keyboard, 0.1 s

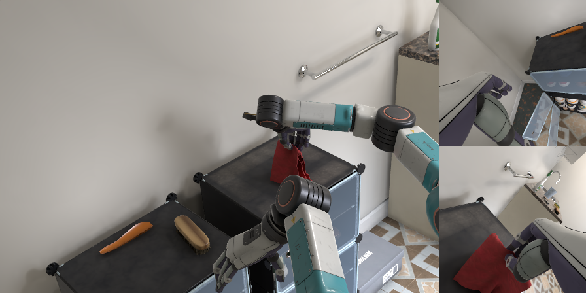R 116 941 1441, 4 100 6, 61 -7 79, 0, tips 17 44 118, 22 58 122, 4 54 122, -13 52 119, -28 62 108. L -26 808 797, 0 100 0, 100 0 -6, 93, tips 15 10 122, 21 -103 119, 4 -105 123, -13 -106 119, -28 -102 98. Camera 1057, -6 54 84, 99 10 0

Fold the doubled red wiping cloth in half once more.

R> a1 r5 w12 i1 q3 l1 little 0 -1 0
